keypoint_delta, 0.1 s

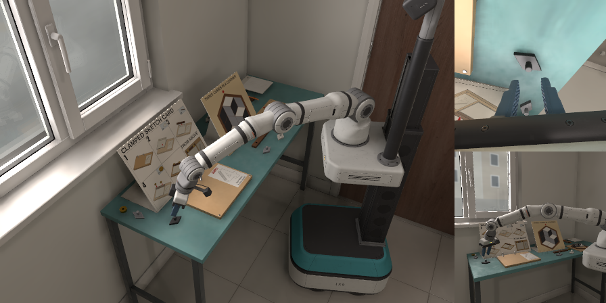R -211 1160 1089, -35 94 2, -6 0 -100, 30. Base. Camera 1231, -1 63 78, 100 1 0

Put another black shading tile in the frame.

R499508501
